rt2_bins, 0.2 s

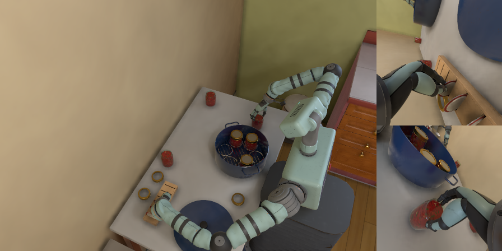R 348 -353 926, 0 0 -100, 63 78 0, 53, tips 13 9 105, 18 75 105, 4 75 105. L 607 352 900, 49 1 -87, -1 100 0, 0, tips 13 -32 105, 18 -44 106, 3 -44 106. Base. Camera 105 937 2345, 32 -57 -76, -90 -44 -4

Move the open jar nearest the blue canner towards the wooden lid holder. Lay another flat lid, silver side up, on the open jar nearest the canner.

0 129 128 128 128 128 128 132 128 128 128 128 128 128 128 128 128 128 128 128 128 128 128 255 128 128 128 128 128 128 128 128 128 128 128 128
